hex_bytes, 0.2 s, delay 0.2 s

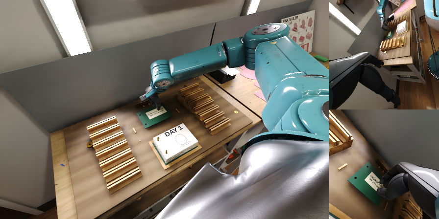R -35 484 463, 19 98 -9, -50 18 84, 13, tips 16 33 124, 21 61 125, 4 62 125. L -448 335 -78, 0 100 0, -31 0 -95, 96, tips 15 12 123, 21 -106 124, 4 -106 125. Base. Head -42 48. Camera 1390, 0 74 67, 100 0 0

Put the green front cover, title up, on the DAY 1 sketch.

80983183279185581BDBA800800800800800800800800800800800800800800800000800800800800800800800800800800800800800800
